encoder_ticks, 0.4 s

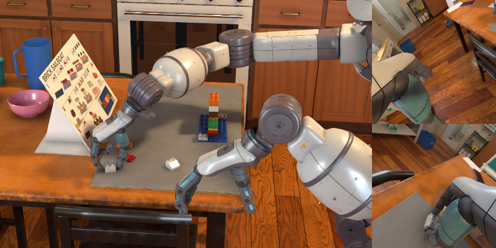R joints 118 14 -87 70 56 -61 48, 947 112 32, 1 0 -100, 96 28 1, 23, tips 21 28 153, 22 89 155, 9 54 93. L joints 44 71 25 110 72 -90 11, 621 594 229, 0 0 -100, -100 0 0, 119, tips 21 13 152, 30 -130 154, 6 -130 154. Torso joints 283. Base. Camera 632 1672 969, 5 -89 -45, -100 -6 1
3394,2205,1058,2850,2685,1354,2589,23,21,28,153,22,89,155,9,54,93,2546,2853,2331,3302,2871,1019,2177,119,21,13,152,30,-130,154,6,-130,154,283,0,0,2048

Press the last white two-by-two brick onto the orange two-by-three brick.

3394,2206,1058,2850,2685,1354,2589,14,21,34,153,23,81,155,8,54,93,2546,2853,2331,3302,2871,1019,2177,119,21,13,152,30,-130,154,6,-130,154,283,0,0,2048
